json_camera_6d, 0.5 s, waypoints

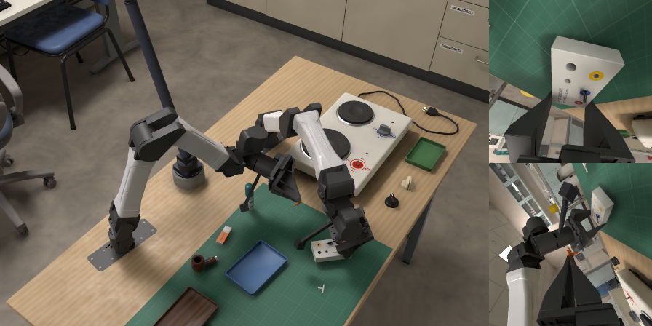R 140 98 1427, 85 44 -28, 7 43 90, 3. L 270 230 1455, 48 59 65, -12 -69 72, 56. Camera 1212, -2 -71 -70
{"right": {"position": [0.140, 0.098, 1.427], "rotation": [-0.518, 0.785, -0.340, 0.067, 0.433, 0.899], "gripper": 0.003}, "left": {"position": [0.270, 0.230, 1.455], "rotation": [-0.869, 0.422, 0.258, -0.121, -0.688, 0.715], "gripper": 0.056}}

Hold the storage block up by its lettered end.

{"right": {"position": [0.188, 0.091, 1.452], "rotation": [-0.436, 0.730, -0.527, -0.072, 0.555, 0.829], "gripper": 0.000}, "left": {"position": [0.288, 0.160, 1.437], "rotation": [-0.903, 0.280, 0.325, 0.034, -0.708, 0.705], "gripper": 0.046}}
